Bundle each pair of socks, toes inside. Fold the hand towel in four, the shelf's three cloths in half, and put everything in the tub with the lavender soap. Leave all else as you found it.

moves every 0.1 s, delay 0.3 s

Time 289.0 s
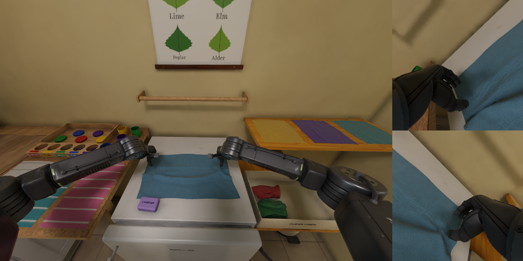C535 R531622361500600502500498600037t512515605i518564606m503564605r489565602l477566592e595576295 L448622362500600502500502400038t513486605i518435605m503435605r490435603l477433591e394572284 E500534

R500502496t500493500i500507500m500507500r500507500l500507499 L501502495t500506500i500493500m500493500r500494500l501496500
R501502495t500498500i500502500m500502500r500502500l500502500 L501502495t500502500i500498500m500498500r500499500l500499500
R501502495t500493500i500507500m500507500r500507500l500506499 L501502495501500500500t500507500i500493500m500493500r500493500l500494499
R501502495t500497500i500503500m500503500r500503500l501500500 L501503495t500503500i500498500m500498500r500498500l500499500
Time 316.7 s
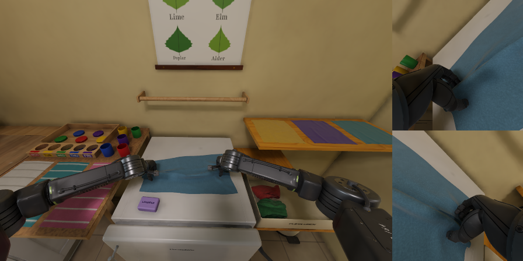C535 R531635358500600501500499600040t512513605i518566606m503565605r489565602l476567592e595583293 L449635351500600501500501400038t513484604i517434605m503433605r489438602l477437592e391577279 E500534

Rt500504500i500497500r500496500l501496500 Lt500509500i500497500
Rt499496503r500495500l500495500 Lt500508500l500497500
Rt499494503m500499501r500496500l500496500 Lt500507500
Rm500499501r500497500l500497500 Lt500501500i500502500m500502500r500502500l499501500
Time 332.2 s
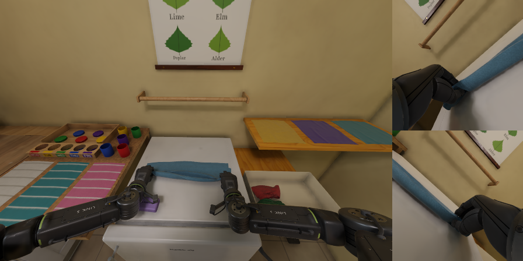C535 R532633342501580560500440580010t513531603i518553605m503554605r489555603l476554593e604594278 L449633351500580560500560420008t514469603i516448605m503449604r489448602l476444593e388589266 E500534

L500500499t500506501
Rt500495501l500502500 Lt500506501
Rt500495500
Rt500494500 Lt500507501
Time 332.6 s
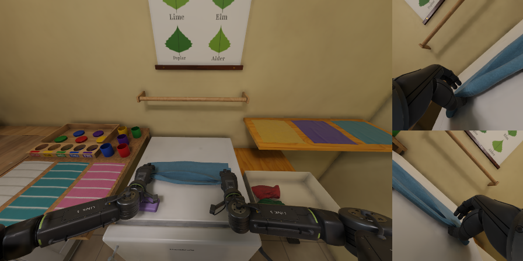C535 R532633342501580560500440580028t512521604i518561605m503561605r489561602l477562592e604594278 L449633351500580560500560420027t513479604i518439605m503439605r489440602l477438592e388589266 E500534

hold
Rt500494501 Lt499508501
Rt500493501
Lt499508501
Lt499509501
Rt500491501m500501500r500501500l500501500 Lt499510501i500499500m500499500r500499500l500499500
R500500496496500500500e502502497 L500501496496500500500t499511501
R500499493491499501500t500490501i500501500r500501500l500502500e503502495 L500501493491500500500t499512501i500498500m500498500r500498500l500498500
R500499490486499501500t500489501m500501500r500501500e504500496 L500500490486500500500t500513501m500499500
R500499489484499501500t500489501i500502500m500501500r500501500 L500500487484500500500t500514501m500499500r500498500
R500499489484500500500i500501500l500501500 L500500486485500500500
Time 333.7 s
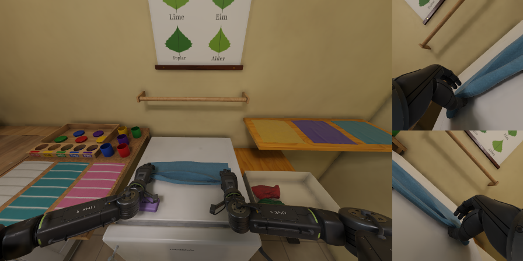C535 R532633342501580559500441580029t513519604i518561605m503561605r489562602l477563592e604594278 L448632351500581559500559419029t513480604i518439605m503439605r489439602l477437592e388589267 E500534

R500499488486500500500t500490500i500501500m500501500r500501500 L500500485486501500500t499513500i500499500m500499500l500499500
R500499487488500500500 L500500483489501500500
R500499485490500500500 L500500481490500500500
R498499486490499500500t500496500e502483510 L501500481492500500500
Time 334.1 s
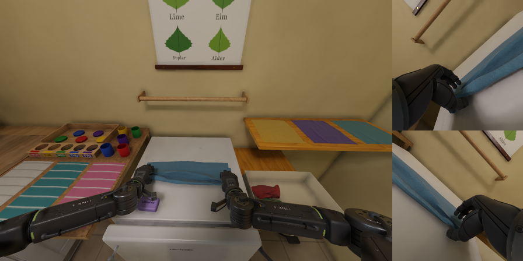C535 R532632339499589545500455589035t513515605i518563605m503563605r489563602l477565592e605593277 L448632347500589546500546411034t513484605i518438605m503437605r489437602l477436592e386585267 E500534

R499499487490499500500m500501500r500501500l500501500e501467520 L501499482492500500500t500505500i500499500m500499500r500499500l500499500
R501497492490500500500t500509499i500497499m500499499e501463521 L500498486492500501500t500503500
R502495496490501499500t501520498i500493499m500497499r500502500l500502500 L500496490491500500500t500503500m500501500
R502489499489501500500t500503500i500502500m500501500r500501500 L501489493491500500500t501489499i500505499m500503499r500506500l500506500
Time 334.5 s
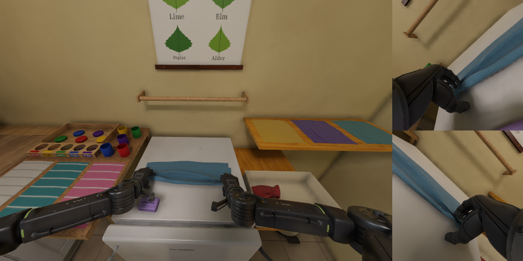C535 R532632334499594533500467594043t513508605i518563605m503563605r489564602l477565592e606591278 L448632341500594535500535406041t512491605i518437605m503437605r489436602l477435592e385582266 E500534

R501483500488500500500t499500500i500503500e500479509 L501482495491500500500t502479498i499509499m500506499
R501475501488500500500i500505501e501473510 L500475496491500500500t500497500i500498501m500497500r500497500l500497500
R500470502489500500500t500497500i500503500m500502500r500501500e498469512 L500471497491500500500t500501500i500495501m500496501r500495500l500495500
R500475502492500500500l500501500e498475509 L500476498493500500500t499507501i500493501m500495501r500494500l500494500
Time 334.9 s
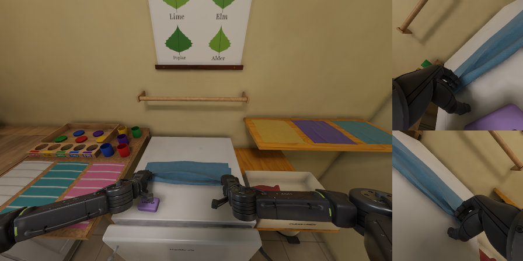C535 R532631331500598520500480598031t513518604i518561605m503563605r489565602l477567592e607580284 L448631337500597524500524403038t513489605i518438605m503438605r489438602l476437592e384579266 E500534

R500485501495500500500t500498500
Ri500501500m500501500 Lt500501500
hold
hold
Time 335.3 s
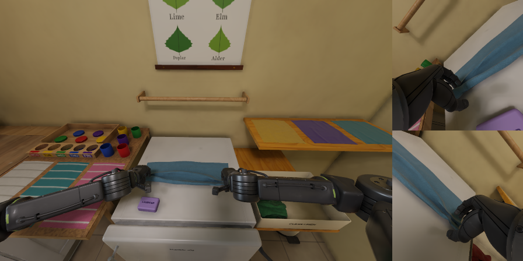C535 R532623332499600509500491600038t513514604i518565605m503565605r489566602l477567592e607572287 L448623336500599516500516401038t513486604i518436605m503435605r489435603l476434592e383575267 E500534

hold
R491502503t500499500i500501500r500501500 L508502503499500500500t500501500i500499500m500499500
R482505507499500500500m500501500l500501500e482495517 L515504507497500500500r500499500l500499500
R476507510498500500500e475490523 L520506510495500500500
R474508511497500500500t500499500i500501500m500501500r500501500e472487524 L522507511495500500500t500501500i500499500m500499500
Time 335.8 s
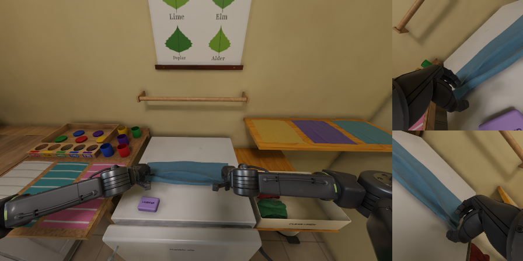C535 R532622332500600507500493600040t513513604i518565605m503566605r489566602l477568592e606571288 L448622336500599514500514401039t513487605i517435606m503435606r489434603l476432592e383575268 E500534

R474507511e470487523 L522507510495500500500
R474507510498500500500t500498500i500501500m500501500r500501500l500501500e471487521 L522506510495500500500t500501500i500499500m500499500r500499500l501499500
R474506510498499500500e469486520 L522506510495500500500t500501500
R475506510e469486518 L521506510495501500500
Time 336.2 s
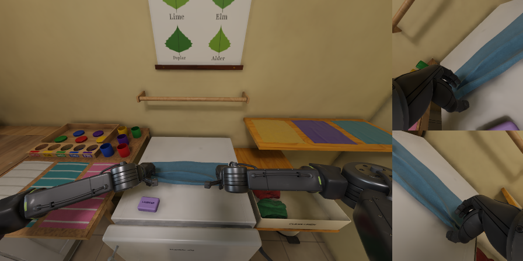C535 R525624335500600505500495600041t513513604i518566605m503567605r489567602l477569592e597568295 L455624339500600509500509400041t512488605i517434606m503434606r489433602l476432592e389578275 E500534

R482504507499500500500 L515505507
L508502503
hold
R500499499500500500500
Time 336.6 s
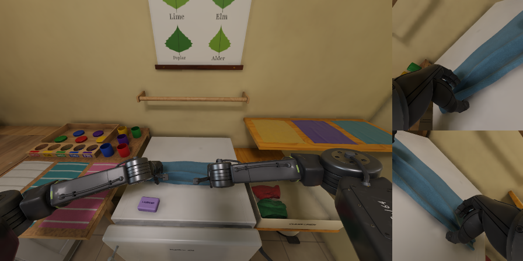C535 R517626338500600503500497600044t512511604i518567605m503567605r489568602l476569592e590564300 L461626342500600503500503400043t512488605i517433606m503433606r489433602l477431592e394580281 E500534

hold
hold
R501505499 L500505500
R501509499e498500501 L500509500500499500500
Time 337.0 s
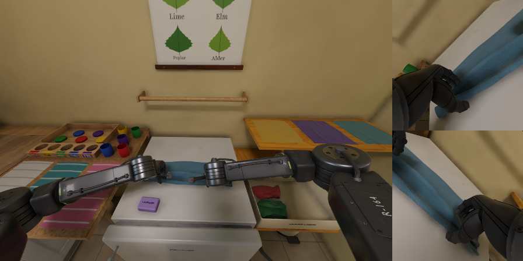C535 R514627339500600502500498600044t512511604i518567605m503567605r489568602l476569592e587563302 L463627343500600502500502400043t512489605i517433606m503433606r489433602l477431592e396580282 E500534

R501513499e496499502 L501513499
R501513499e494496503 L501513499
R501514499 L501514500e502503501
R501513499 L500513500
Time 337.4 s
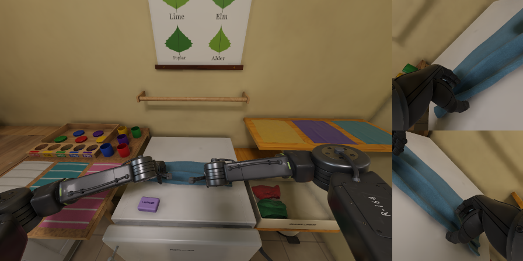C535 R514628340500600502500498600044t512511604i518567605m503567605r489568602l476569592e587563302 L463628344500600502500502400043t512489605i517433606m503433606r489433602l477431592e396581282 E500534

hold
L500504499
R500501499
hold
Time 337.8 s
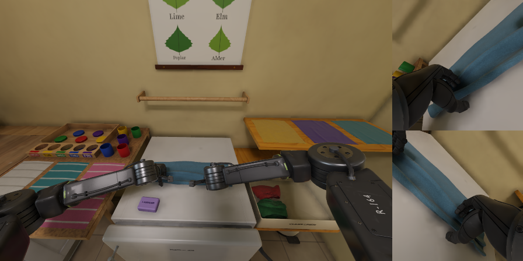C535 R515634340500600502500498600044t512511604i518567605m503567605r489568602l476569592e585564302 L463634344500600502500502400043t512489605i517433606m503433606r489433602l477431592e397583282 E500534

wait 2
Rt500503500i500499500r500496500l500496500 Lt500497500i500502500m500501500r501505500l500504500
R501500498t501509500i500496500m500498500r500494500l500494500 L501499498t501490499i500505499m500503499r501506500l500507500
Rt500505500m500495500r500496500l500497500 Lt500499500i500501500m500502500r500504500l500503500
R501499497t500505500m500498500r500496500l500497500 L501500497t500493499i500504499m500503499r500504500l500505500
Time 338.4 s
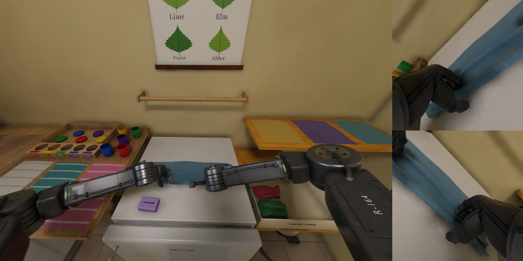C535 R515634340500600502500498600044t512511604i518567605m503568605r489568602l476569592e585564302 L463634344500600502500502400043t512489605i517433606m503433606r489433602l477431592e397583282 E500534

R500499497t499500500m500499500l500499500 L500500497t499500500i500502500m500502500r500502500l500501500
R500499497t500503500i500496500m500495500r500496500l500496500 L500500497t500496500i500505500m500505500r500504500l500504500
Rt500503500i500496500m500495500l500496500 L500499497
R500500498t500504500i500496500m500495500r500495500l501496500 Lt500497500i500504500m500505500r500504500l500504500
